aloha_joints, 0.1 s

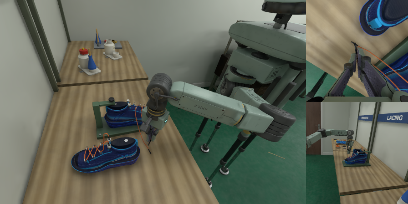R joints -53 105 81 95 73 97 -75, 740 34 83, 0 -1 -100, 52 -86 0, 2. Torso joints 603. Base. Camera 960 341 577, -43 -64 -64, -87 48 10
[-0.933, 1.841, 1.414, 1.652, 1.278, 1.697, -1.302, 0.02, 0.603, 0.000, 0.000, 0.000]

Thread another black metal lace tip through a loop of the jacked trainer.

[-0.846, 1.830, 1.387, 1.584, 1.306, 1.743, -0.842, 0.00, 0.603, 0.000, 0.000, 0.000]
